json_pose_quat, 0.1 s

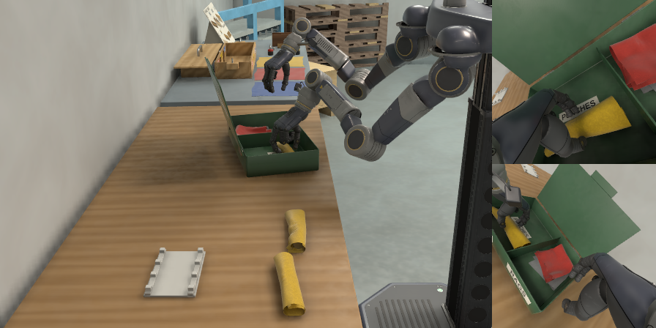R 531 -376 1003, 5 4 -100, 79 61 7, 39, tips 15 20 124, 23 74 125, 6 74 125, -10 40 66, -21 39 59. L 503 -91 879, -3 -1 -100, -92 -38 4, 44, tips 15 -17 125, 23 -76 125, 7 -77 125, -10 -40 66, -21 -39 59. Base. Camera 521 1647 1542, 6 -92 -38, -100 -5 -4
{"right": {"position": [0.531, -0.376, 1.003], "rotation": [0.015, 0.440, 0.897, 0.029], "gripper": 0.039, "thumb": [0.015, 0.020, 0.124], "index": [0.023, 0.074, 0.125], "middle": [0.006, 0.074, 0.125], "ring": [-0.010, 0.040, 0.066], "little": [-0.021, 0.039, 0.059]}, "left": {"position": [0.503, -0.091, 0.879], "rotation": [0.015, 0.830, -0.557, -0.010], "gripper": 0.044, "thumb": [0.015, -0.017, 0.125], "index": [0.023, -0.076, 0.125], "middle": [0.007, -0.077, 0.125], "ring": [-0.010, -0.040, 0.066], "little": [-0.021, -0.039, 0.059]}, "base": [0.000, 0.000, 0.000]}

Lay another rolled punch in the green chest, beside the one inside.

{"left": {"position": [0.504, -0.088, 0.907], "rotation": [0.011, 0.828, -0.561, -0.009], "gripper": 0.045, "thumb": [0.015, -0.016, 0.125]}}
